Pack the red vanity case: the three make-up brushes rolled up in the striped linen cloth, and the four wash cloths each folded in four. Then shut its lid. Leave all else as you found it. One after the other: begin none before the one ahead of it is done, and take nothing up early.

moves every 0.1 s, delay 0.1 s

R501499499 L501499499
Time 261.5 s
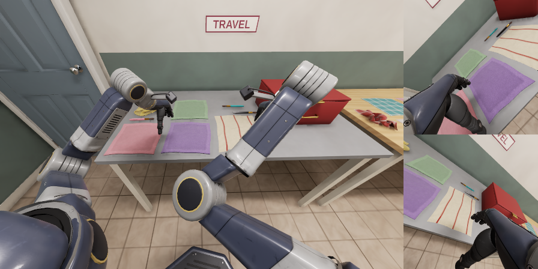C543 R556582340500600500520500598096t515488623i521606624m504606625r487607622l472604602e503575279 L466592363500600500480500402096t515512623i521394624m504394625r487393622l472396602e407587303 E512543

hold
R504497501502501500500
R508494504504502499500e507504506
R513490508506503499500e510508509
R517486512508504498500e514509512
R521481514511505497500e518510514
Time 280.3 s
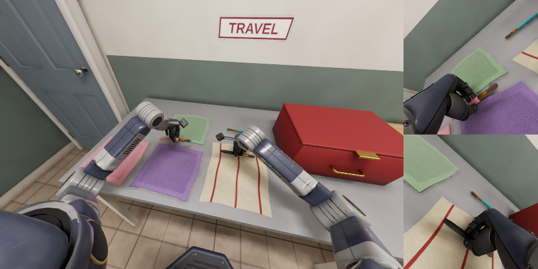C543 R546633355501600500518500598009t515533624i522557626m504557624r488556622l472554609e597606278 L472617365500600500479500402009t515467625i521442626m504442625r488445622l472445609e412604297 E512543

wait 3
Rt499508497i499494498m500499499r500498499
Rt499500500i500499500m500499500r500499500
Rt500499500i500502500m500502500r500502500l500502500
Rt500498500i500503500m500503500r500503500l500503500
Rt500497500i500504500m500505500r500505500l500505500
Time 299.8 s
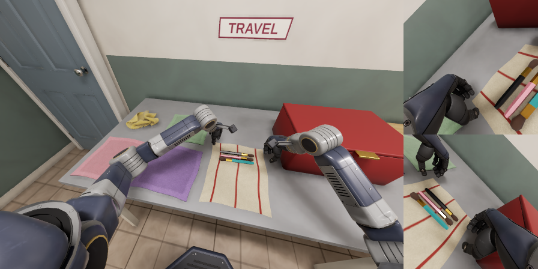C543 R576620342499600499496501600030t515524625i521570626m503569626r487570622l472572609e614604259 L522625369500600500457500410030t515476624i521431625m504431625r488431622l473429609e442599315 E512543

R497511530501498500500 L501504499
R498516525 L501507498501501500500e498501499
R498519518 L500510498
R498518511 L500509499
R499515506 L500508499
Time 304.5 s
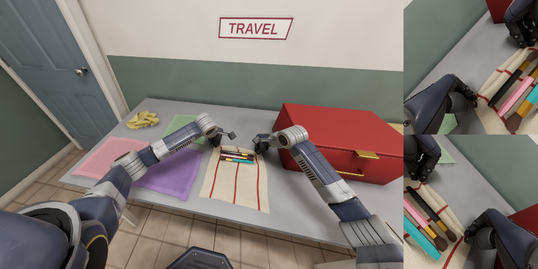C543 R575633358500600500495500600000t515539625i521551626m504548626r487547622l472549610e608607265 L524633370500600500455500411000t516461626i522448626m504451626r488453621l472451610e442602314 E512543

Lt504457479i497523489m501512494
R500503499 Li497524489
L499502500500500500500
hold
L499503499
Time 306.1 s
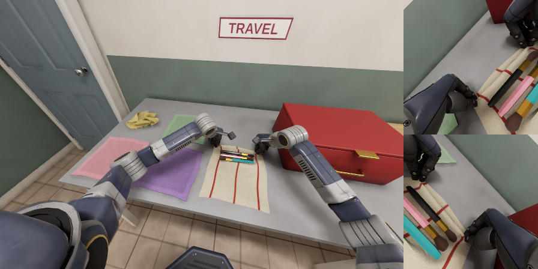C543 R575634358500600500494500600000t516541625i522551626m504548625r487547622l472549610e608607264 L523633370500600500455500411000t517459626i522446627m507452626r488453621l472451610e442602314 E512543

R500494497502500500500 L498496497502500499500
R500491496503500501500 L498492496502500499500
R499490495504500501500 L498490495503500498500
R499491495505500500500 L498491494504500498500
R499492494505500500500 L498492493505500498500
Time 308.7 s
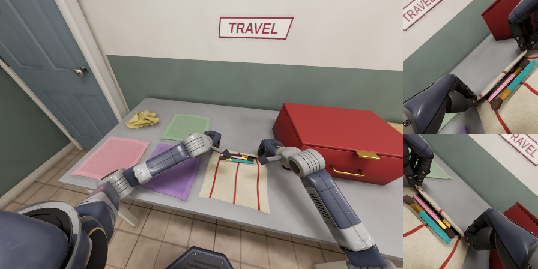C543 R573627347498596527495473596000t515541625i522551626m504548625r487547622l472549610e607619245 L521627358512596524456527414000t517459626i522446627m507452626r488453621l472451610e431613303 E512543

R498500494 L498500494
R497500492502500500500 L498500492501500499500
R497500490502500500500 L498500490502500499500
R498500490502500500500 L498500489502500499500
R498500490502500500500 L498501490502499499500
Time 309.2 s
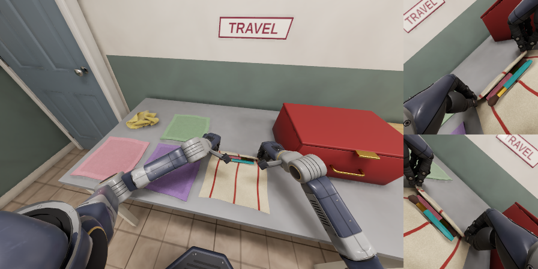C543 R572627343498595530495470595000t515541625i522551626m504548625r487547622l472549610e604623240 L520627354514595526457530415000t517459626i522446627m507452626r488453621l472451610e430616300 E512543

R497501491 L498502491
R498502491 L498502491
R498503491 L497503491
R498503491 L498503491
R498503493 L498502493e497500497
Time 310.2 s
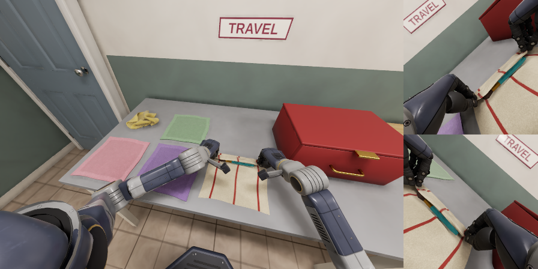C543 R570630337498595531495469595000t515541624i522551626m504548625r487547622l472549610e600627233 L519630348514595527457531415000t517459626i522446627m507452626r488453621l472451610e429619295 E512543

R499500497 L499500497
R499500495499500500500 L499500495499501501500
R498500493498500500500 L499500493498501501500
R498500492497500500500 L498500492498500501500
R498501492497500500500 L498502491497500502500
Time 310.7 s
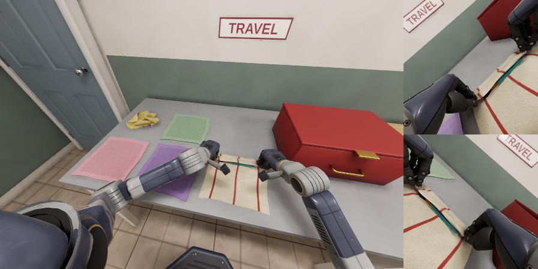C543 R570630335498596528495472596000t515541624i522551626m504548625r487547622l472549610e600627233 L518630345513596525456528415000t517459626i522446627m507452626r488453621l472451610e429619295 E512543

R499501492497500500500 L498502492497500502500
R498503493496500500500 L498503493497500502500
R498504493496500499500 L498504493497500501500
R499503495497500500500e504498502 L499503494498500501500
R499502497498500500500e504498501 L499502496498500501500
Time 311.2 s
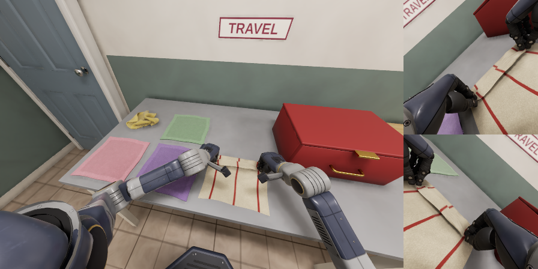C543 R569632331498598522495478597000t515541624i522551626m504548625r487547622l472549610e601626233 L517632341510598520456522413000t517459626i522446627m507452626r488453621l472451610e429619295 E512543

R499501498e502499501
hold
L499500499
hold
Rt504534482m501491495 Lt503460480i496525489
Rt503523488i498487494m501498497r500506500l499505500 Lt501472488i497515494m498505496r499495501l499495500
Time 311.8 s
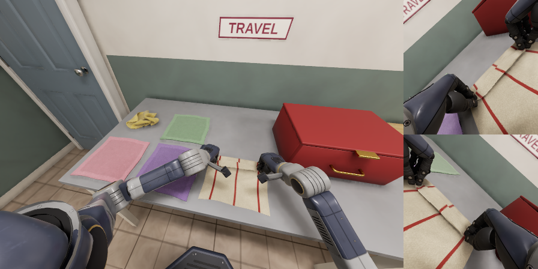C543 R569632331499598521495479598000t515541624i522551626m503548625r487547622l472549610e601626233 L517632341509598519455521413000t517459626i522446627m507452626r488453621l472451610e429619295 E512543

Rt501501497i499506500m500512500r500513500l498515501 Lt499497496i499498498m498491499r499485501l498487501
Rt500485500i499515500m500516501r500521500l500520500 Lt498516499i499486500m498479501r499480502l500481500
R500500499t500481501i499518500m500520501l501518500 Lt498520499i500488498m499483500r500486500
Rt500481502i499515499r500511500l502510499 Lt498521500i500486499m499485500r501491499
Rt500492500i500506499m501507500 Lt500509500i500494499m499495499r501495499l501494499
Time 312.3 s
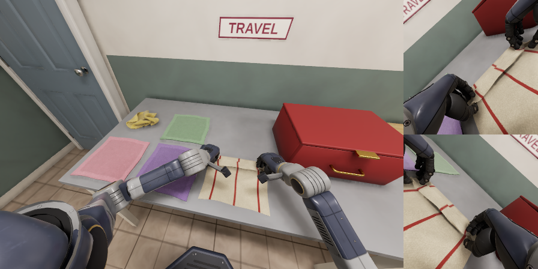C543 R569632331499598521495479598027t515526624i521569626m504568625r487568622l472570610e601626233 L517632341509598519455521413026t515474624i521433625m504433626r487434622l472432610e429619295 E512543

Rt500498500 Lt500502500
hold
Ll500499500
hold
hold
Rt500501500
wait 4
L500500500
hold
L500501499
hold
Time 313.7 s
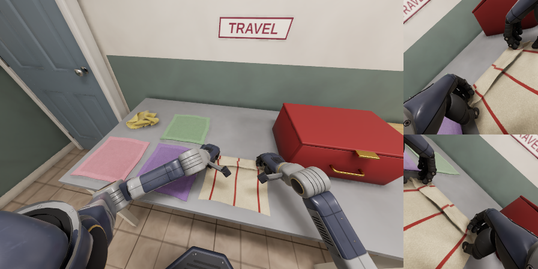C543 R569632331499598521495479598030t515525624i521570625m504570625r487569622l473571609e601626233 L517632341509598519455521413030t515476624i521430625m504430625r488430622l472428609e429619295 E512543

Lt501500500
Lt501500500
L500500500
R500495500e501496501 L500497500e499495501
R500488499e501488501 L500489499e499487501
R499481499e501481501 L500480499e500481501
R499475499e501478503 L500475498e501478502
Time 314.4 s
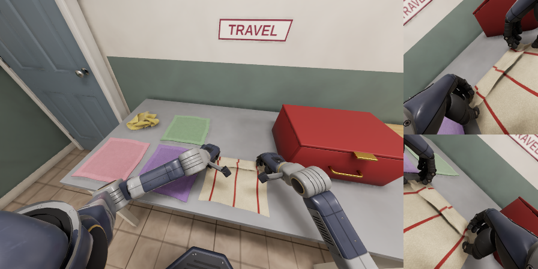C543 R569632331499598521495479598030t515525624i521570625m504570625r487569622l473571609e602626233 L517632341509598518455521413030t515476624i521430625m504430625r488430622l472428609e429618296 E512543

R500474499e502477504 L499474499e501478502
R500477499e501479502 L499477499e501479501
R499480499e500480501 L500480499e500480500
R499484499e498482498 L500484499e500481498
R500490499e497486496 L500491499e499486496
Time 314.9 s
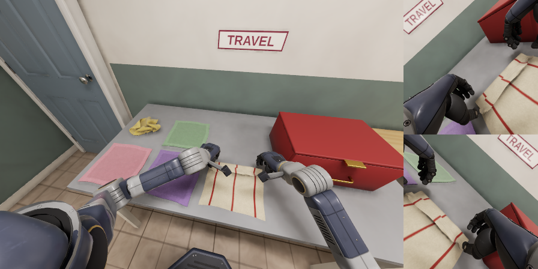C543 R569631331499598521495479598030t515525624i521570625m504570625r487569622l473571609e602625234 L517631341509598519455521413030t515476624i521430625m504430625r488430622l472428609e429618296 E512543

R500497499
hold
L499499500
hold
Rt500501500m500499500r500499500l500499500 Lm500501500r500501500l500501500
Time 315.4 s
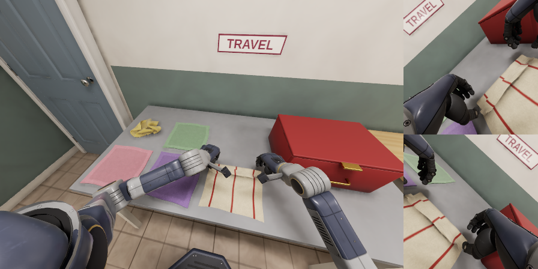C543 R569632331499598521495479598030t515525624i521570625m504570625r487569622l473571609e601626233 L517633341509598518455521413030t515476624i521430625m504430625r488430622l472428609e429619295 E512543

R498500494499500500500t500503500 L499500495499500500500t500498500l500502500
R495501487497500500500t501508498i500497499m500498499 L497501488498500501500t500491498i500504499m500503499
R493503480495500500500t500503500i500499500m500499500 L494503481496500502500t500497500i500501500m500501500
R491506473494500499500t500498500i500499500 L493505476495500503500t500491498i500505499m500503499
R490507469493500499500i500500501 L492507472494500504500t500501500i500499500m501500500
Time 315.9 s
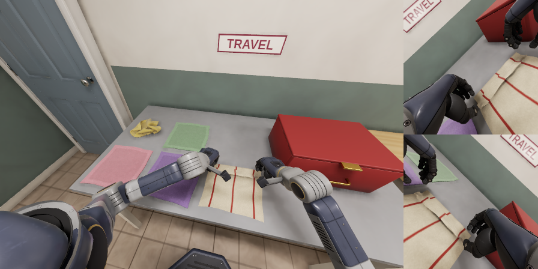C543 R566634322499599514495486599024t515529624i521568625m504568625r487569622l473570609e599628229 L515634334507599513455515412022t515470624i521432625m504432625r488431622l472430609e429621293 E512543

R490507469493500499500e495504488 L492507471493500504500t500504501i500500501e500504495
R490508468493500500500e495503484 L492507470494500503500e498504494
R490509465494500500500e492503478 L492508468495500502500m500499501e497507489
R490508464496500499500e494501472 L491508466496500502500e496508485
R490508464497500500500e504492470 L491509465e495508484
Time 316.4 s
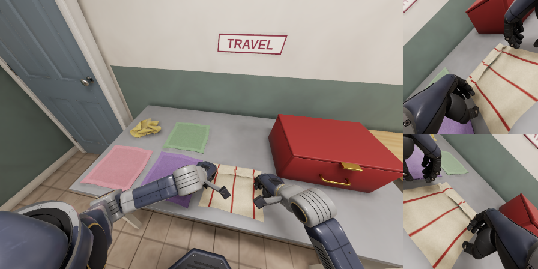C543 R561639304500600504495496600027t515526624i521568626m504568625r487568622l473570609e595629217 L510639316502600503455503411026t515474624i521432626m505432626r488431622l472430609e427624287 E512543

R492512470497500500500e517483474 L493512471498500501500
R495517480497500500500e523479483 L495516482497500501500
R497518490e522480491 L498518491498500501500
R499518497e519482496 L499517497
R499513499e513488499 L499512499
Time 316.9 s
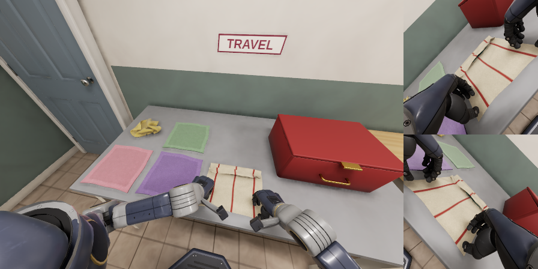C543 R559647295500600500495500600027t515526624i521568626m504568625r487568622l473570609e606619208 L508647307500600500455500411026t515474624i521432626m504432626r488431622l472430609e423626281 E512543

Re505495500
hold
hold
hold
R500501498e504495501 L500502498
R500504498499499500500e508493502 L499504497
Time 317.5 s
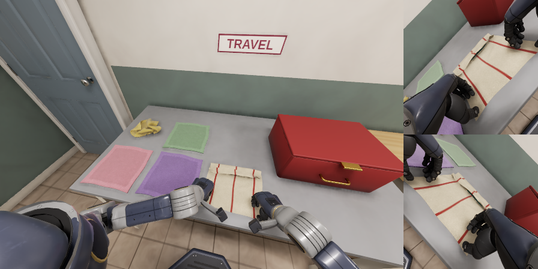C543 R559649295500600500495500600027t515526624i521568626m504568625r487568622l473570609e608617208 L508649307500600500455500411026t515474624i521432626m504432626r488431622l472430609e422626281 E512543

R499505497e508493503 L499504497
R499504497e507493502 L499504497
Re505495501
hold
hold
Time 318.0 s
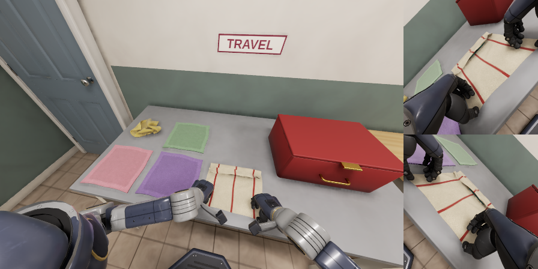C543 R558651294500600499494501600027t515526624i521568626m504568625r487568622l473570609e611614209 L508651306500600500455500411026t515474624i521432626m504432626r488431622l472430609e421625280 E512543

L500500500
R500501499 L500501499
L500501499
R500501499 L499501499
hold
Lm499500500
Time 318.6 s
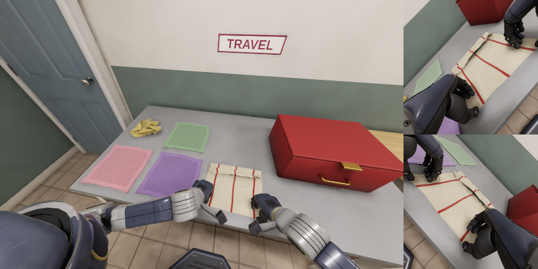C543 R558651294500600500494500600027t515526624i521568625m504568625r487568622l473570609e611614209 L508651306500600500455501411026t515474624i521432626m504432626r488431622l472430609e421625280 E512543

hold
Lt499501500
hold
R500502499t500504500i500495500m500495500r500494500l500495500 Lt500495500i500506500m500506500r500505500l500505500
L500502499
Rt500504500i500495500m500495500r500494500l500495500 Li500506500r500505500l500505500
R500503499t500504500i500494500m500495500r500494500l500494500 L499502499t500495500i500506500m500506500r500505500l500505500
Rm500495500r500494500l500494500 Li500506500m500506500r500505500l500505500
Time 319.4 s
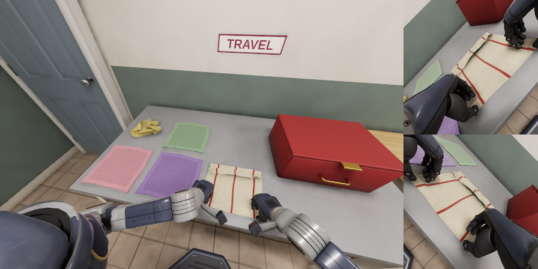C543 R558651294500600500494500600018t515530624i521563625m504563625r487562622l473565609e611614209 L508651307501600500455501411016t515470624i521438626m504438626r488436622l472435609e421625280 E512543

Rt500503500i500494500m500495500r500494499l500494500 Lt500495500i500506500m500506500r500505500l500505500
Rt500504500i500494500m500495500r500494499l500494500 Lt500495500i500507500m500506500r500506500l500505500
Ri500494500m500495500r500494500l500494500 Lt500495500i500507500m500506500r500505500l500505500
R501502498t500504500i500494500m500495500l500494500 Lt500495500i500507499m500506500r500506500l500505500
Rt500504500i500493499m500495500r500495500l500494500 Lt500495500i500508498m500506500r500506500l501505500
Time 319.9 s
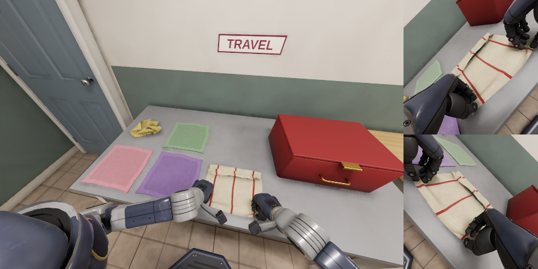C543 R558651294499600500494500600006t516535624i521556626m504555625r487553622l472556610e611614209 L508651307501600500454501411001t515463625i521446627m504447626r488445622l472443609e421625280 E512543

Rt499504500i500493499m500495500r500494500l500494500 Lt500494500m500506500r500506500l501505500
Rt499504500i500493498m500495500 Lr500506500l500505500
R500503499t499505500m500495500 Lt501484494i498510496m501504497l500505500
Rt500505500 Lt503470487i497517493m501508495l500503500
Rt501507498m500498499 Lt505461479i496523489m502511493
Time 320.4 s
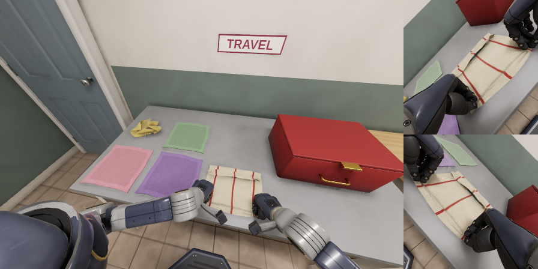C543 R558651294499600500494500600000t515538625i522550625m504549626r487547622l472549610e611614209 L508651306501600500454500411000t515461625i522449626m504452626r487453622l472450609e421625280 E512543

R501502499t502521492i498489496m500494497 L499502500m501511494
Rt504533484i497482492m501490495 Lm502509495
R501502499500500499500t505536481i497480490m501489494 Lt505463480
Ri497480490
R500503499
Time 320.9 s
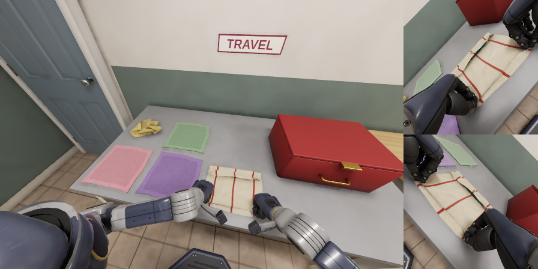C543 R558651294500600500494500600000t515540625i522549625m506549626r487546622l472549610e611614209 L508651306501600500455500411000t516459625i523450625m507452625r488453622l472451609e421625280 E512543

L499502500
R500502499m499489494
L499503500
Rt505535481
L499502500
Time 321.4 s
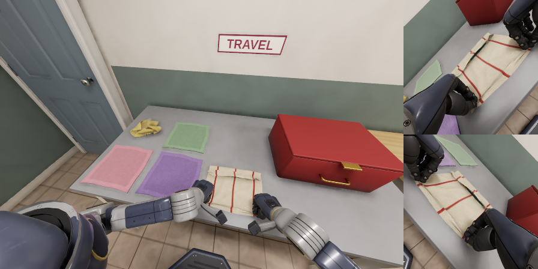C543 R558651294500600500494500600000t515541624i522549625m504548625r487546622l472549610e611614209 L508651307501600500454500411000t516459625i523450625m507452625r488453622l472451609e421625280 E512543

Rm501489494
R501503499
hold
hold
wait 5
R500499499e503497503 L499498500500500501500
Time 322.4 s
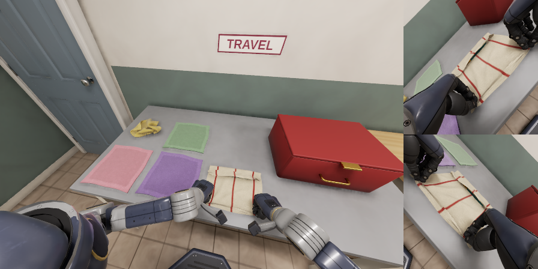C543 R559651294501600500494500600000t515541624i522549625m507549626r487546622l472549610e611614209 L508651307501600500455500411000t516459625i523450625m507452625r488453622l472451609e421625280 E512543

R500494500e507494507 L499494501
R500488502500501501500e510492511 L499488502
R500484503e508495512 L499485502i496520490
R501484503 L500485503
R502486505 L501486505
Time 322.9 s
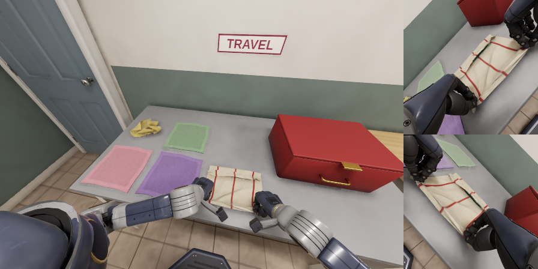C543 R559646295499600500495500600000t515541624i522549625m507549626r487546622l472549610e615612214 L508646308500600500455500411000t516459625i522451625m507452626r488453622l472451609e424626282 E512543

R502487507 L502487507
R502487509 L502487509
R502488512 L502488510
R503489513 L503489511
R503492510 L503492509
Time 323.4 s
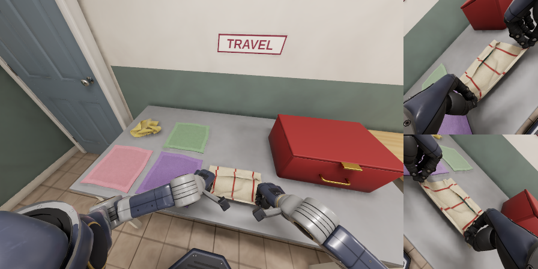C543 R560639300499600499495501600000t515541624i522549625m507549626r487546622l472549610e615613223 L509639313500600500455500411000t516459625i522451625m507452626r488453622l472451609e429625287 E512543

R502495507 L501495506
R500497503 L500497503
hold
hold
hold
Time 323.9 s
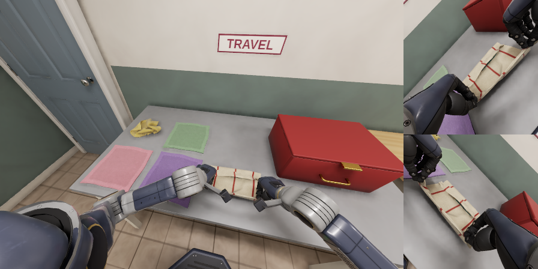C543 R561637303500600500495500600000t515541624i522549625m507549626r487546622l472549610e615613225 L510637315500600500455500411000t516459625i522451625m507452626r488453622l472451609e430624289 E512543

hold
hold
R500501499
hold
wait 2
R501496504 L500496503
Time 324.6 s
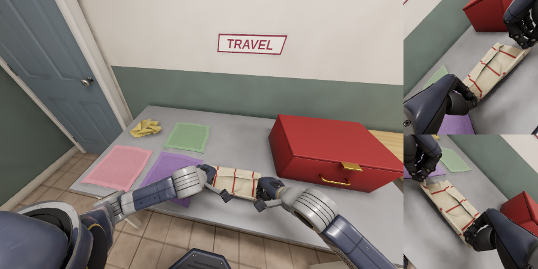C543 R561637303500600500495500600000t515541624i522549625m507549626r487546622l472549610e615613225 L510637315500600500455500411000t516459625i522451625m507452626r488453622l472451609e430624289 E512543

R502491509 L501493507
R503488513 L503490512
R504487516 L504488515
R504487518 L504488515
R504488518 L503490516500499500500
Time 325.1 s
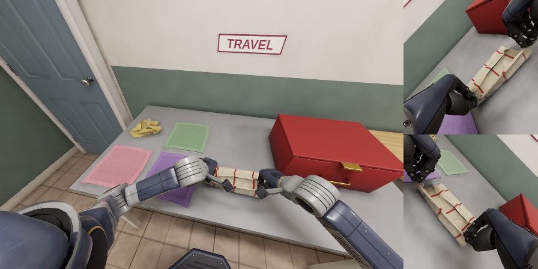C543 R563632310499600499495501600000t515541624i522549625m507549626r487546622l472549610e617611232 L512632321500600500455500411000t516459625i522451625m507452626r488453622l472451609e432622294 E512543

R504489518 L503492517
R504492519501500499500 L504494517
R504496519 L504496517
R504498520 L504498517e500492509
R505499520 L504500518
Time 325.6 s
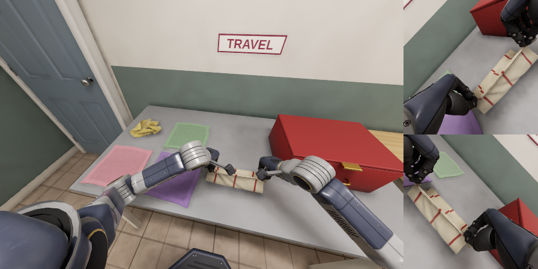C543 R566628322500600500495500600000t515541624i522549625m507549626r487546622l472549610e618607244 L515629332499600500455499411000t516459625i522451625m507452626r488453622l472451609e435617301 E512543

R505500520e501493513 L504501519
R505501521e500493513 L504502519
R505502521e499495513 L504502520
R505503521 L505502519
R505503520 L504503518
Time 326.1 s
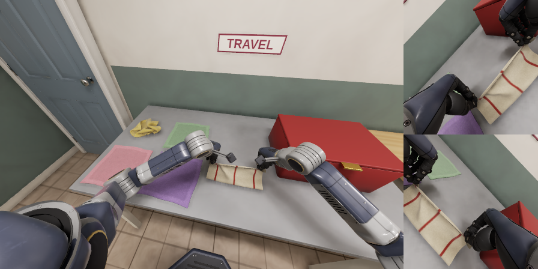C543 R569629334500600500495500600000t515541624i522549625m507549626r487546622l472549610e618604251 L518630343499600500455499411000t516459625i522451625m507452626r488453622l472451609e437613304 E512543

R504503519 L503504518
R504504518 L503505517
R505507517 L504507516
R504510516 L503509516
R504513516 L503511515
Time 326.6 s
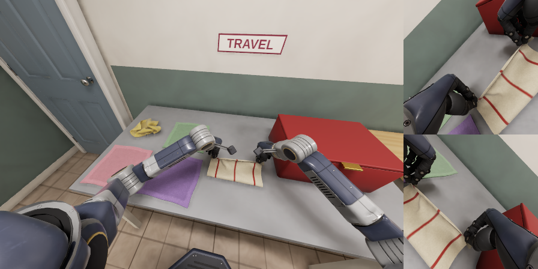C543 R571633344500600500495500600000t515541624i522549625m507549626r487546622l472549610e615603256 L520634353499600500455499411000t516459625i522451625m507452626r488453622l472451609e439612306 E512543

R504514516 L503513514
R504516515e496500506 L503515514e502499501
R503517513 L502516513e501499501
R503514510 L501513510
R501509506 L501509506
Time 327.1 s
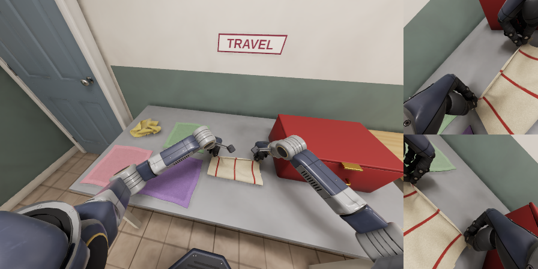C543 R574642353500600500495500600000t515541624i522549625m507549626r487546622l472549610e613605259 L522642361499600500455499411000t516459625i522451625m507452626r488453622l472451609e441612306 E512543

R500504502
R500501500
L499499499
hold
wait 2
R500498499
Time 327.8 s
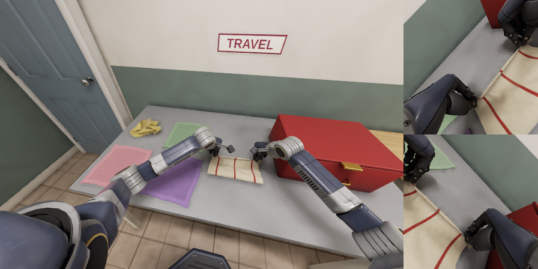C543 R574643354500600500495500600000t515541624i522549625m507549626r487546622l472549610e613605259 L522643361500600500455500411000t516459625i522451625m507452626r488453622l472451609e441612306 E512543

hold
hold
hold
R500500501 L500501501
R500502504 L500502503
R501504506 L501503504
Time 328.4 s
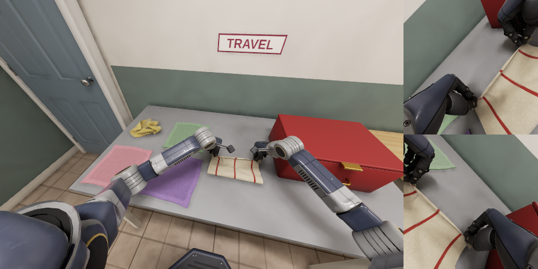C543 R574643355500600500495500600000t515541624i522549625m507549626r487546622l472549610e612605260 L522643362500600500455500410000t516459625i522451625m507452626r488453622l472451609e441612306 E512543

R501505508 L501504505
R501505508 L501505506500501499500
R502504508 L501505507
R502505508 L501505507
R501505508 L501505506501500500500
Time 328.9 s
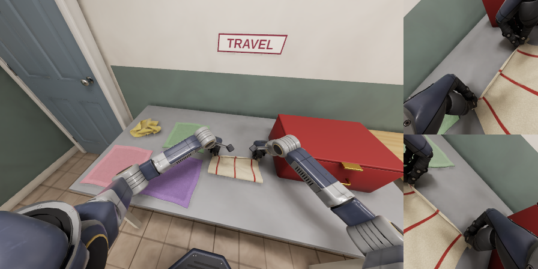C543 R575646359500600500495500600000t515541624i522549625m507549626r487546622l472549610e611605263 L523647366500600500455500411000t516459625i522451625m507452626r488453622l472451609e443612307 E512543

R501505508 L501505506
R501505507 L501505506
R501504505 L500504505
R500502503500500501500 L500502503
R500501502 L500500501
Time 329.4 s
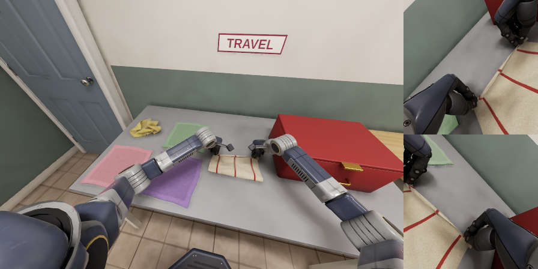C543 R576649363500600500495500600000t515541624i522549625m507549626r487546622l472549610e609605265 L524649369500600500455500411000t516459625i522451625m507452626r488453622l472451609e444612307 E512543

hold
L499500499
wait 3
R500500502 L499500501
R501501505500500499500 L500501503
R502501507 L500501504
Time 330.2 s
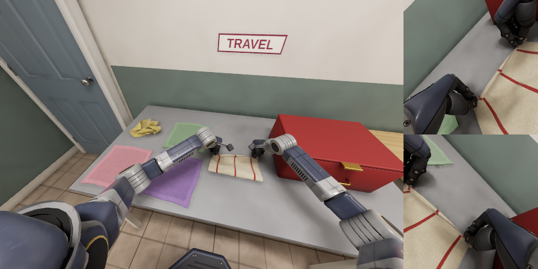C543 R576650364500600500495500600000t515541624i522549625m507549626r487546622l472549610e608604266 L524650370500600500455500411000t516459625i522451625m507452626r488453622l472451609e444612307 E512543

R502501506 L500501503
R501500503
hold
R500499499
hold
